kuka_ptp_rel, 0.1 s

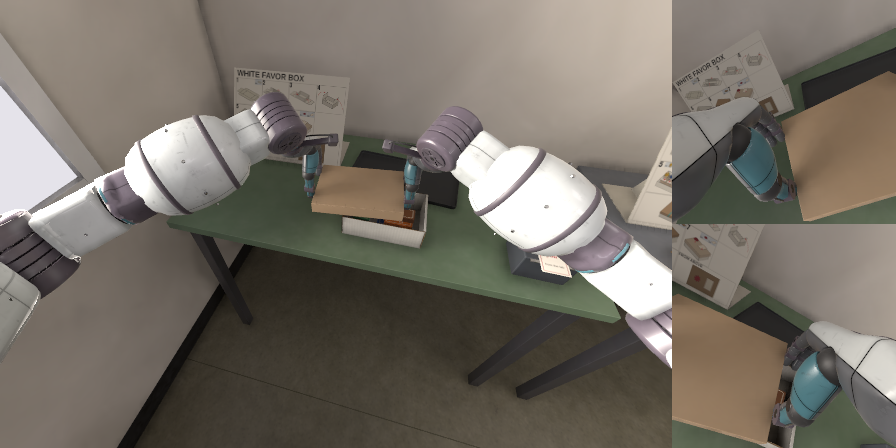R joints 76 42 -48 110 32 -90 64, 775 -186 914, 2 8 -100, 97 -26 0, 70, tips 17 14 152, 28 103 155, 6 105 154. L joints 91 35 -66 101 42 -76 58, 815 60 918, 0 -9 -100, -100 6 0, 70, tips 17 -14 153, 27 -104 155, 6 -105 154. Torso joints 431. Base. Head 0 47. Camera 219 1 1384, 68 0 -73, 0 -100 0

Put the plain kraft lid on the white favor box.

R: PTP_REL {A1 0.08, A2 -0.13, A3 -0.08, A4 -0.01, A5 -0.09, A6 -0.14, A7 0.03}
R: GRIP(73.0)
L: PTP_REL {A1 -0.05, A2 0.13, A3 0.05, A4 0.03, A5 0.07, A6 0.11, A7 -0.05}
L: GRIP(72.7)
SET_base({forward -0.6, left 0.4, turn_left -1.74})
